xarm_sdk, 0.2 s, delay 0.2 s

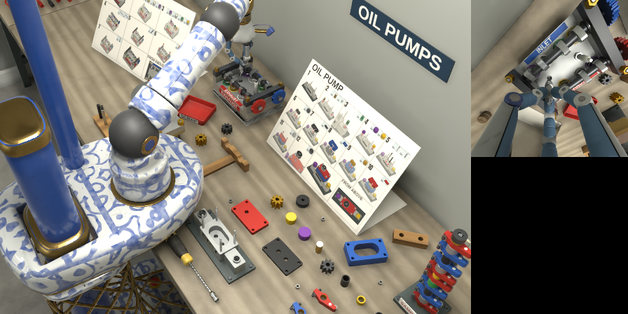R 566 328 142, 0 -3 -100, -93 -36 1, 6, tips 0 -11 147, 9 5 147, -10 6 146. Base. Camera -211 -837 1236, 36 56 -74, 84 -54 1
arm.set_servo_cartesian([566.4, 328.4, 141.7, 179.3, -1.6, -69.1])
arm.set_gripper_position(39)
arm.move_thumb(0.0, -11.3, 146.8)
arm.move_index(9.5, 5.4, 147.1)
arm.move_middle(-10.0, 5.6, 145.8)
base.move(0.0, 0.0, 0.0)

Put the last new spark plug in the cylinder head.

arm.set_servo_cartesian([565.2, 328.3, 137.5, 179.6, -2.0, -65.2])
arm.set_gripper_position(0)
arm.move_thumb(1.0, -1.2, 141.6)
arm.move_index(-1.8, -3.6, 140.0)
arm.move_middle(-0.8, 0.3, 140.6)
base.move(-0.1, -0.1, 0.0)
